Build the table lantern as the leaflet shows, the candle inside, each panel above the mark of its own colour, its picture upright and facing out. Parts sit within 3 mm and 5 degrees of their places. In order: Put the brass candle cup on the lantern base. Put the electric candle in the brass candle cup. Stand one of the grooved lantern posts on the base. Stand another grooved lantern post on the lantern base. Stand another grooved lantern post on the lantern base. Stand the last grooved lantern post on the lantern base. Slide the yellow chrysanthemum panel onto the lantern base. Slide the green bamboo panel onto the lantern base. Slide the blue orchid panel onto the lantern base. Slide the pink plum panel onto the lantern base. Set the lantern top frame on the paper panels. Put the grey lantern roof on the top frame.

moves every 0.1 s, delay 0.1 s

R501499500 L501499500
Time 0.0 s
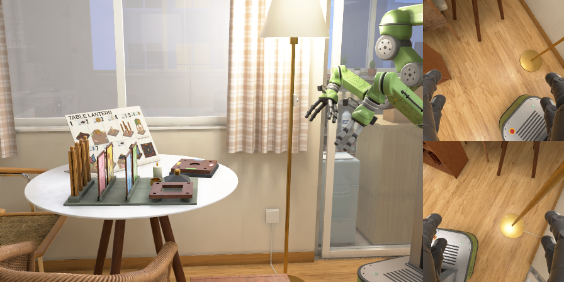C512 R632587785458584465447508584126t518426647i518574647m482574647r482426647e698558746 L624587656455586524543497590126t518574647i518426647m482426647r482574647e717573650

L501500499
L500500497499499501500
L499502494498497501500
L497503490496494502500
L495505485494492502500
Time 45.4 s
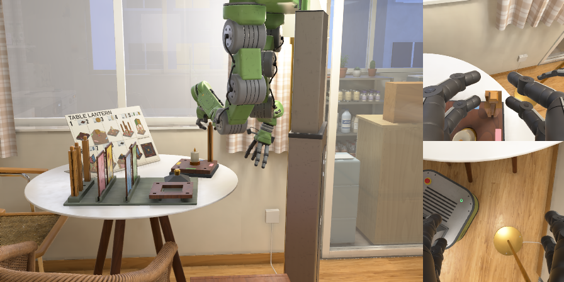C512 R550632754466594492477500597126t518426647i518574647m482574647r482426647e548559687 L498589754514567573598500481033t518525646i518476647m482475646r482525646e516565638

hold
L501494498t500498499i500503499m500503499r500497499
L500487498t500493498i500511497m500511497r500489497
L498477497t500498499i500504499m500504499r500496499
L495471496500498499500t500492498i500512497m500511497r500489497
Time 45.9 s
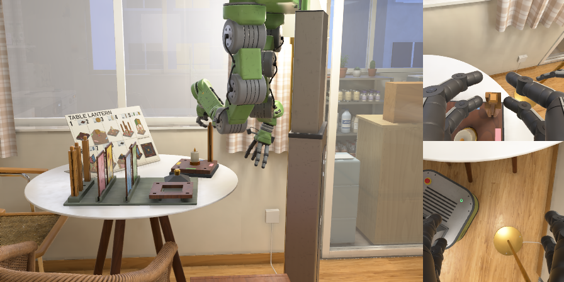C512 R550632754466594492477500597126t518426647i518574647m482574647r482426647e548559687 L498585753514566573598500481024t518521645i518481645m482481645r482519645e516564638

L487470491500494500500t500503502i500494502m500495502r500505502
L477475485500490500500r500506502
L467485479501486500500
L459493475501483500500
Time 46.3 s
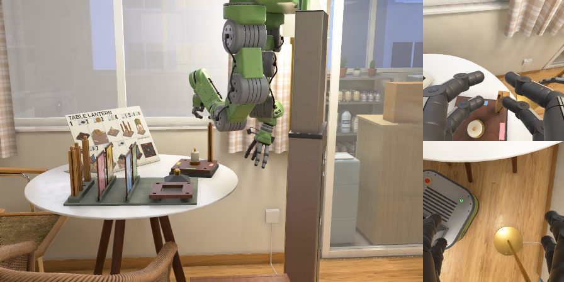C512 R550632754466594492477500597126t518426647i518574647m482574647r482426647e548559687 L491574749507566575600500491027t518522647i518479646m482479646r482521646e515562637

L455498473501481500500t500501500
L454500472501480500500
L454501472502480501500
L454500473502480501500
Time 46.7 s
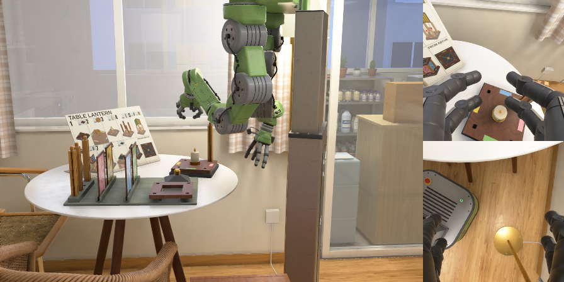C512 R550632754466594492477500597126t518426647i518574647m482574647r482426647e548559687 L472573738487565575598499518031t518523647i518477647m482477647r482523646e515563631

L454500473501480501500
L453500473501479501500
L453500473501479501500
L453501473501480501500
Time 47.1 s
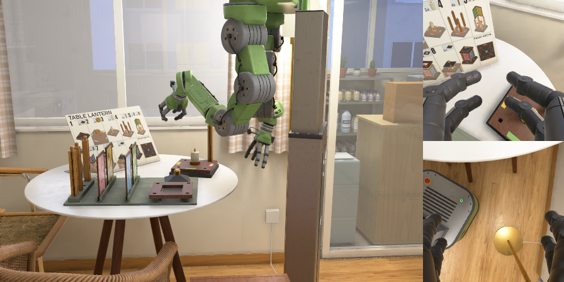C512 R550632754466594492477500597126t518426647i518574647m482574647r482426647e548559687 L452573727466563570590499544031t518524647i518477647m482477647r482523646e516564627

L453501473501480502500
L453501473500479502500
L453500473500479502500
L454500473501480502500
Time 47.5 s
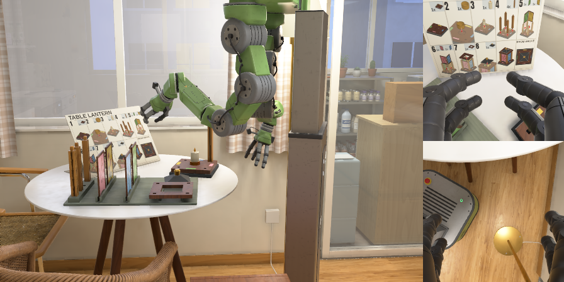C512 R550632754466594492477500597126t518426647i518574647m482574647r482426647e548559687 L432574716447562558574500568031t518524647i518477647m482477647r482523646e514564627

L453500473501480502500
L453500474501480501500
L453500474500480501500
L453500474500480502500
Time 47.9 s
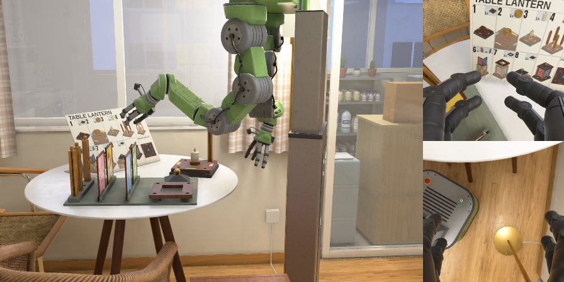C512 R550632754466594492477500597126t518426647i518574647m482574647r482426647e548559687 L412574705433561542552499585031t518524647i518477647m482477647r482523646e509563629

L453500474500479502500
L453500474500479502500
L453500474500480502500
L454501474500480502500
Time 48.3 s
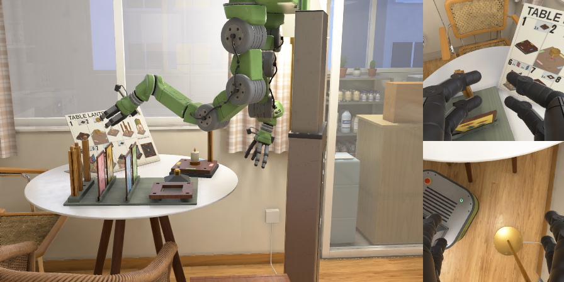C512 R550632754466594492477500597126t518426647i518574647m482574647r482426647e548559687 L392574693422559521526500597031t518524647i518477647m482477647r482523646e500560634

L458502477500482502500
L465504480500485502500
L476506486500489501500
L485507491500493501500
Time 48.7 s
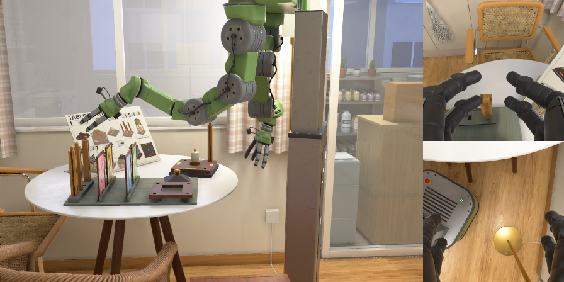C512 R550632754466594492477500597126t518426647i518574647m482574647r482426647e548559687 L375576684418558503503500600031t518524647i518477647m482477647r482523646e489556639

L493504496
hold
hold
hold
hold
